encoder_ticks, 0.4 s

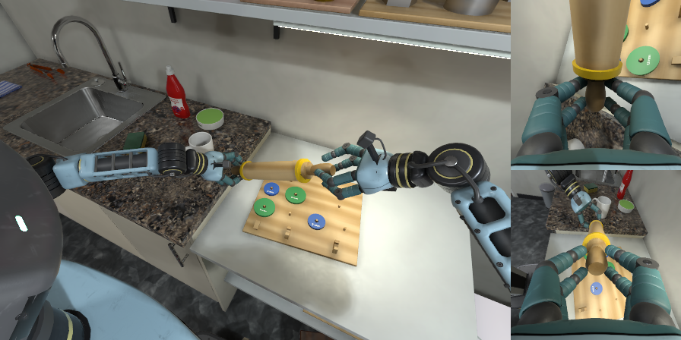R joints 104 79 -94 108 -42 59 -156, 482 -203 302, 24 80 -55, 97 -17 18, 24, tips 18 -20 131, 19 20 131, -19 20 131, -19 -20 131. L joints 65 48 -77 113 -133 46 -106, 557 52 135, 60 -49 -63, -78 -19 -59, 17, tips 18 16 131, 19 -17 131, -19 -20 131, -19 18 131. Torso joints 729. Base. Camera 92 -195 705, 63 26 -74, 35 -94 -3
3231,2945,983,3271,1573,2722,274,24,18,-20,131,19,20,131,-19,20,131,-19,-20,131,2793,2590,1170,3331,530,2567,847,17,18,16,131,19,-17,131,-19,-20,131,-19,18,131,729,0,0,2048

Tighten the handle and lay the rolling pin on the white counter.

3209,2948,1004,3272,1570,2721,105,24,18,-20,131,19,20,131,-19,20,131,-19,-21,131,2791,2594,1173,3333,535,2560,848,2,19,-15,112,19,25,103,-19,26,97,-20,-26,98,729,0,0,2048
